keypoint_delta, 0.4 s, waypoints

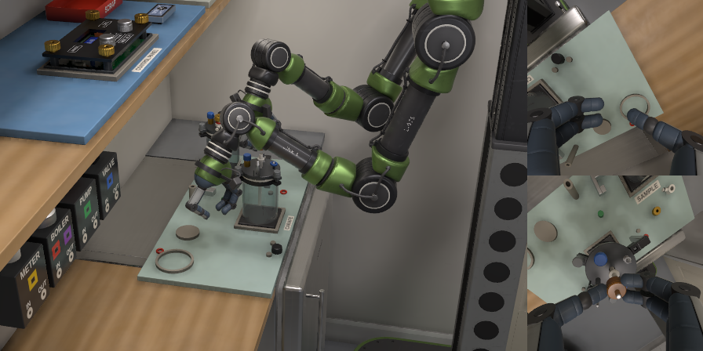R -5 889 1732, 10 99 11, 66 -15 73, 15, tips 0 -17 129, 12 15 130, -12 15 131. L -109 960 1530, 0 100 0, -76 0 -65, 28, tips 0 23 129, 12 -22 130, -12 -22 131. Base. Camera 1117, 0 49 87, 100 0 0

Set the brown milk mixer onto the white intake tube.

R500503500510497511491501490t500504498i500497499m500497499 L501499500496500498503500503t500499500i500500500m500500500 B500500500
